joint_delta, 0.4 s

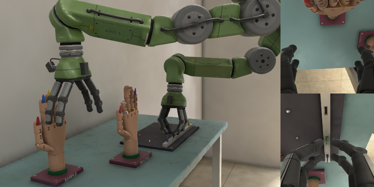R joints -28 -26 47 74 156 109 -12, 366 7 849, -2 20 -98, -100 -8 0, 14, tips 19 -15 146, 18 15 146, -18 15 147, -18 -15 147. L joints 36 -18 90 31 133 130 -173, 423 448 1007, 0 0 -100, 0 -100 0, 126, tips 18 74 147, 18 -74 147, -18 -74 147, -18 74 147. Torso joints 816. Base. Camera -144 1014 1185, 53 -83 -16, -84 -54 -3

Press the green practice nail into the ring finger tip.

R499501499500501498502492t500504500i500496500m500495500r500505500 B500500500
